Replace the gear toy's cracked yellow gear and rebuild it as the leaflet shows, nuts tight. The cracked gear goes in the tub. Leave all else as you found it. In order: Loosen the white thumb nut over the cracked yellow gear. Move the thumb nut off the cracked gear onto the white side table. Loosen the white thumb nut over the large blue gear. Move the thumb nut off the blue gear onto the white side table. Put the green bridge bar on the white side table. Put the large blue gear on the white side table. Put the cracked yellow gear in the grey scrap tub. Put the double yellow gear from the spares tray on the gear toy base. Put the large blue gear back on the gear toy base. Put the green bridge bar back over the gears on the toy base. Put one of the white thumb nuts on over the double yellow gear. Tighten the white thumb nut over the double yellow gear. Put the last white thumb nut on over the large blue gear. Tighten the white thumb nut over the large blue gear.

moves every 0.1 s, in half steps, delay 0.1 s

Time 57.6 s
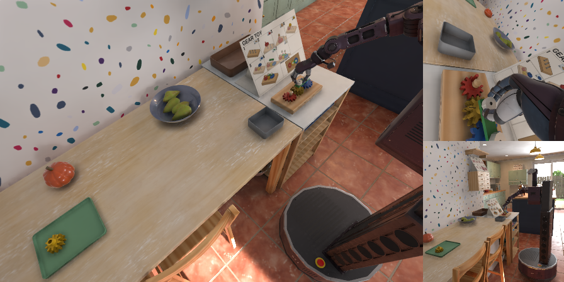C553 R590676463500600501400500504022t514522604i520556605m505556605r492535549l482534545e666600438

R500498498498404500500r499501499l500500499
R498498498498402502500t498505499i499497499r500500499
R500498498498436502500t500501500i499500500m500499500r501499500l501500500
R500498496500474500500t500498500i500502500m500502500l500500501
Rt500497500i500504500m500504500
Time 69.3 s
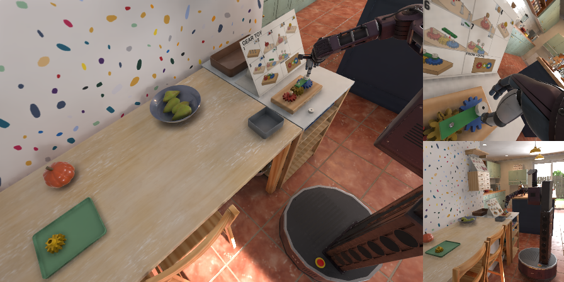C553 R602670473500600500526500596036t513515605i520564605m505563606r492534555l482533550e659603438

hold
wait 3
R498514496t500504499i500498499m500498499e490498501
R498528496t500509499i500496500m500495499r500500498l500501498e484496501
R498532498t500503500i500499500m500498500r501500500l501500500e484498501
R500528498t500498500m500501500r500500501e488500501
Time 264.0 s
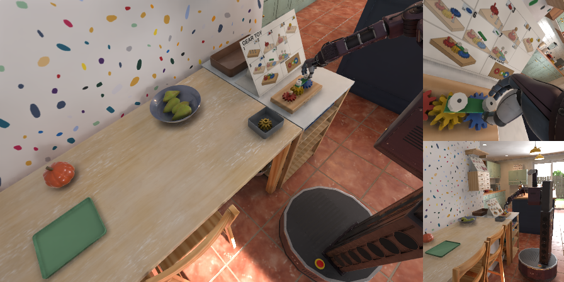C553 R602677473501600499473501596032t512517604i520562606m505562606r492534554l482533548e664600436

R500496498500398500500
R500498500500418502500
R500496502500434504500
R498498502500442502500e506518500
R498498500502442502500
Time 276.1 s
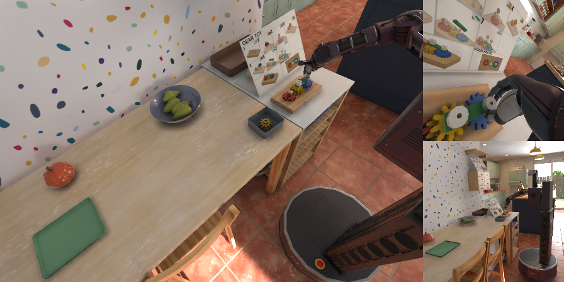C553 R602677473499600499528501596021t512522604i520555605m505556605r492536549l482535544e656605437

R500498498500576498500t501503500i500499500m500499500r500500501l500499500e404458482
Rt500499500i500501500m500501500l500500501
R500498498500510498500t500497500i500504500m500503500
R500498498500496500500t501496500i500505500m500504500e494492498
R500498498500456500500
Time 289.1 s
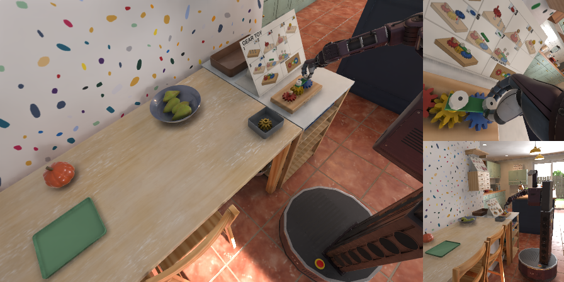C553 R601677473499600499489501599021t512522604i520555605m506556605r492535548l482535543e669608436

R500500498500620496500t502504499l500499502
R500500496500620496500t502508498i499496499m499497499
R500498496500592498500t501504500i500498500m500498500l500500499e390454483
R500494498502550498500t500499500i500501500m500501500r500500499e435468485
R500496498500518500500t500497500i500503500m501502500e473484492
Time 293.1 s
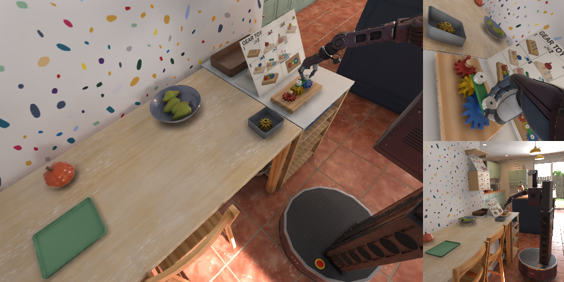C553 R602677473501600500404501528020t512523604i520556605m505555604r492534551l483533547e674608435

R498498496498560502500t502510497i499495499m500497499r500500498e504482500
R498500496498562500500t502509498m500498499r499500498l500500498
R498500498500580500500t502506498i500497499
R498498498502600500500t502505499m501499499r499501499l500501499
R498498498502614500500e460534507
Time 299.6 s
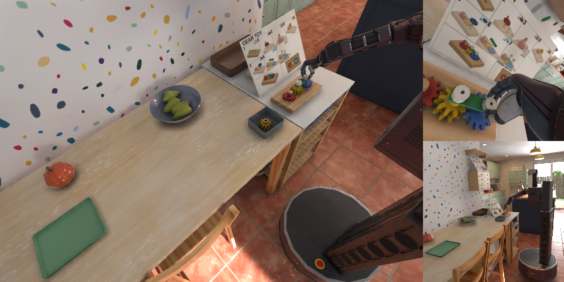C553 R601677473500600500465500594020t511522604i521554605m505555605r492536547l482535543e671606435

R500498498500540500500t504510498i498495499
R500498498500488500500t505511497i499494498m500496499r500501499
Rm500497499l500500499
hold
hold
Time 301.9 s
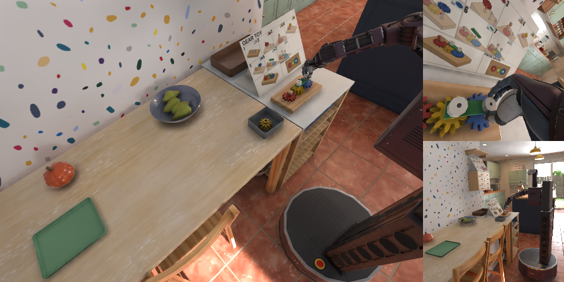C553 R601676473500600500494500600025t510520604i520558606m505558605r492536547l481535543e666608436

R508432479500478500500t501489500i500512500m500512500r500499503l500499503
R514442471500470500500r500500503l501498503
R515458467500464500500t501493500r500500504l501499504e551470488
R515470465500460500500t501497500
R515476465500460500500
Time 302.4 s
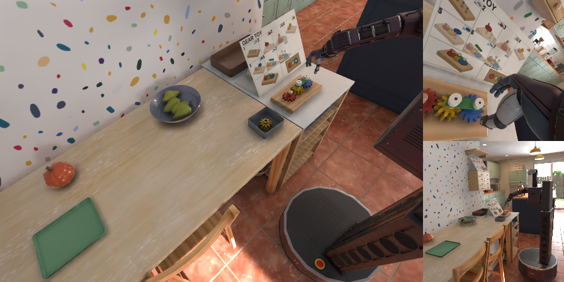C553 R604662468500600500474500597048t512509605i520570606m505570605r492536551l482533547e675600435

R515478463500460500500r500500502l500500501
R515478463500460500500l500500502
R515478465500460500500
R515478465500462500500r500499501
R515480467500464498500
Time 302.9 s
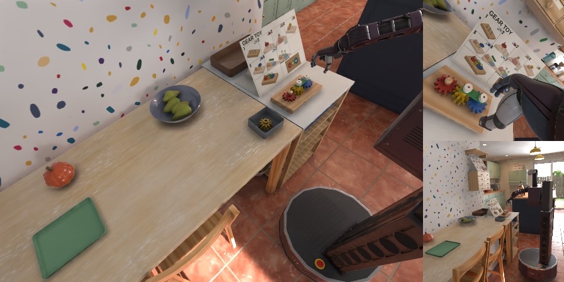C553 R608656459499600501443499582050t512508605i520571606m505570605r492535554l482533550e688598431

R514480469500466500500
R510486475498472500500r500499501
R507490483498482500500
R503494492500490500500
hold
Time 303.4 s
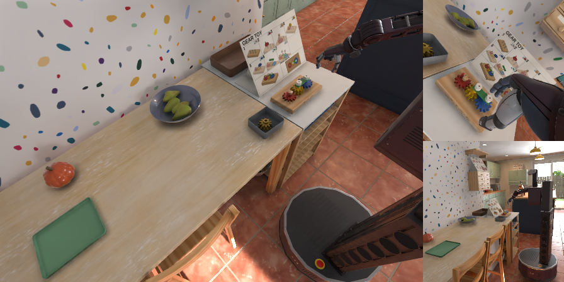C553 R611652453499600500423499564050t512508605i520571606m505570605r492534555l482533550e695597427

hold
hold
hold
hold
hold
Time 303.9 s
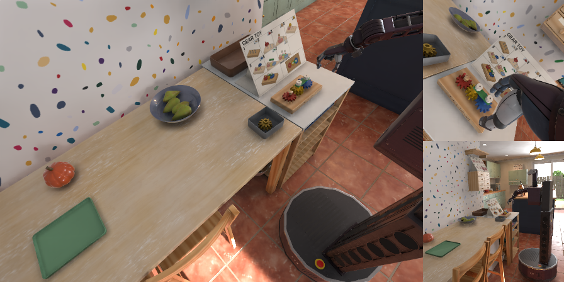C553 R612652453499600501422499563050t512508605i520571606m505570605r492534556l482533550e696597427

hold
hold
hold
hold
hold
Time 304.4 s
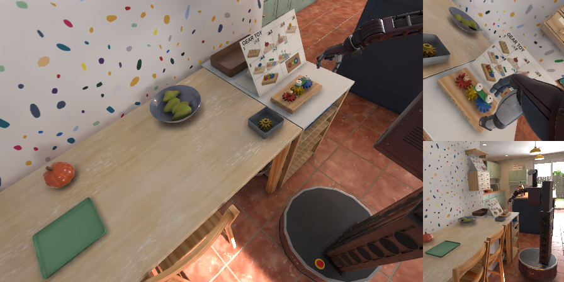C553 R612652453499600501422499563050t512508605i520571606m505570605r492534556l482533550e696597427

done
